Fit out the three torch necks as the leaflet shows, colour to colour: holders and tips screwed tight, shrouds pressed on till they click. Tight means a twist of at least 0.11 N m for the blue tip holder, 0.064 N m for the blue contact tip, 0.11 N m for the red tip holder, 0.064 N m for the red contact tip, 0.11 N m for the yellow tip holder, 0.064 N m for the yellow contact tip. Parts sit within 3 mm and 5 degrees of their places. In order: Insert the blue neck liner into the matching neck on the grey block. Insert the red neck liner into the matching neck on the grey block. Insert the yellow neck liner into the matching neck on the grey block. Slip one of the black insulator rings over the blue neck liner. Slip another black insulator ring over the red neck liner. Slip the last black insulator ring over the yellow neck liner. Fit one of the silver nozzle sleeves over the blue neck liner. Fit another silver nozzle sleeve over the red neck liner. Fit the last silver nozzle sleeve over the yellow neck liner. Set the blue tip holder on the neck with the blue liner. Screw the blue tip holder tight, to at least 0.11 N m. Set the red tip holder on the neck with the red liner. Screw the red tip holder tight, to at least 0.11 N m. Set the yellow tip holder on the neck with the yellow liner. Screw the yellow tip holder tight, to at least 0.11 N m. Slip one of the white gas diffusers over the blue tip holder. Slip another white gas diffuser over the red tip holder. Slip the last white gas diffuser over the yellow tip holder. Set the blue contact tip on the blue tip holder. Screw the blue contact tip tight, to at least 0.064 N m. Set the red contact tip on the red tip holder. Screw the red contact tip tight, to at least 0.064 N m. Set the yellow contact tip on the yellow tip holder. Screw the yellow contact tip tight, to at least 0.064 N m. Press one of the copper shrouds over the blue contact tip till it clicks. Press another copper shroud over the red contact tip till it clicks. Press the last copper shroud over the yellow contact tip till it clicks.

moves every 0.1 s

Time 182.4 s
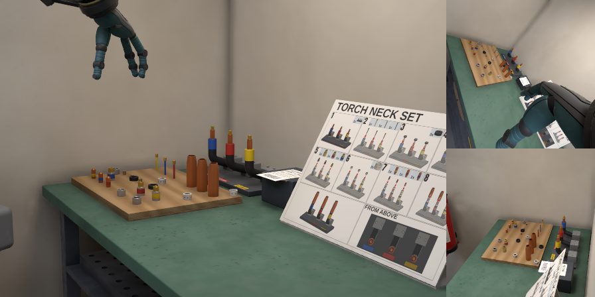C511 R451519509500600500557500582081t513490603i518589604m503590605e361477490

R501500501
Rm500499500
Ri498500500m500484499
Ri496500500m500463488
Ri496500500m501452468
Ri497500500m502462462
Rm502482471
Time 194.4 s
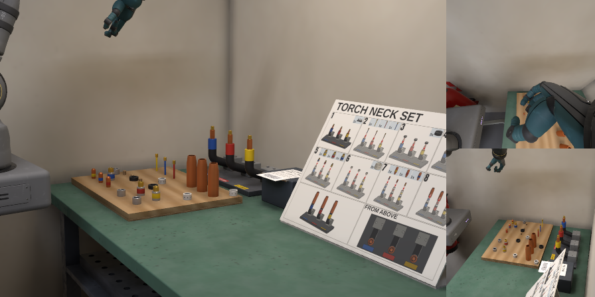C511 R427502609447573457484541590015t514519591i514558591m505537563e393471564

R484533544500495504500
R490532529
R495526516
R499516506
hold
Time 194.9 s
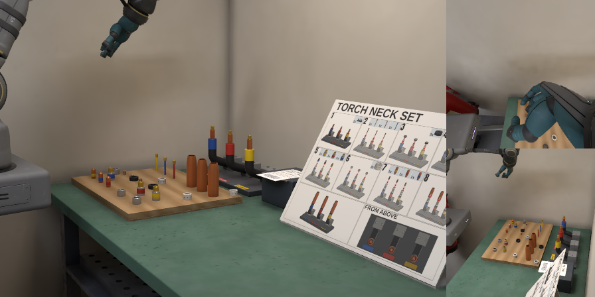C511 R422515621446571454478541589015t514520591i514558591m505537563e394474571

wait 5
R501499499
hold
hold
R501499499
hold
hold
B502500500
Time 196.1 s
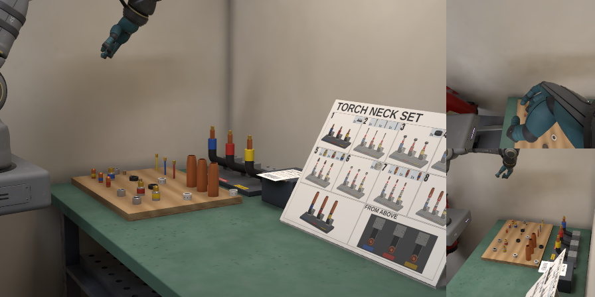C511 R422515621446571455479541589015t514520591i514558591m505537563e394474570

B509497500
B519495500
B522494500
B515496499
hold
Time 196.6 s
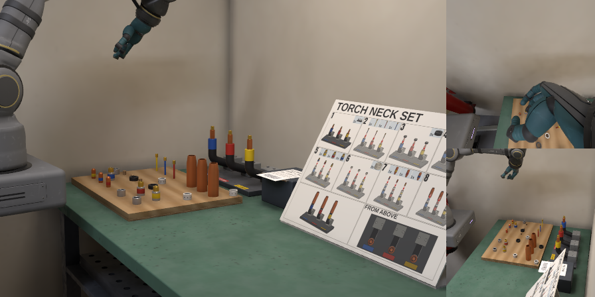C511 R430515624446571454479541589015t514520591i514558591m505537563e401474573

R497498497500500500500
B500501499
hold
B501500497
B501500496
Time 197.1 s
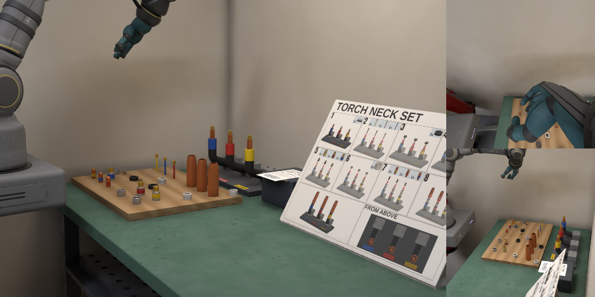C511 R430515624446571455479541589015t514520591i514558591m505537563e402474573

B501501495
B501501495
B502501494
B502501493
B502501492
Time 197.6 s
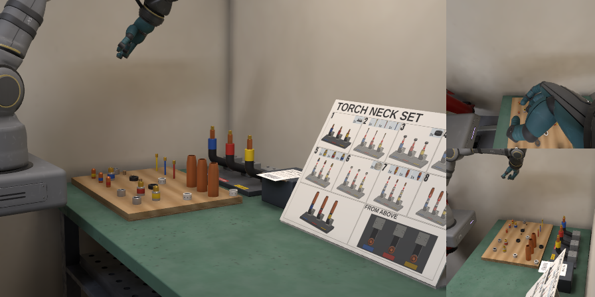C511 R432515623445571456481541589015t514520591i514558591m505537563e403474574

B502501492
B502502491
B503502491
B503502491
B503501491
